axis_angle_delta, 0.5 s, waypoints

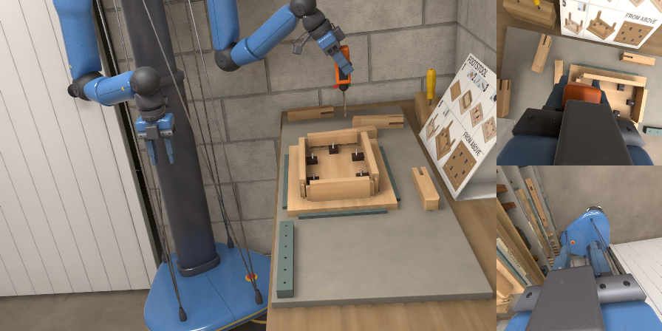R 306 -134 167, 0 0 -100, -50 -87 0, 40. L 352 452 294, 26 44 -86, 86 -51 0, 46. Base. Camera 1602 -407 753, -83 33 -44, 43 89 -13

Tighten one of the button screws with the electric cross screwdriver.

right position: 0.0 0.0 0.0
left position: 1.3 -5.9 -5.3; rotation: -0.46 -0.69 0.55 0.4; gripper: 3.6
base: 0.0 0.0 0.0
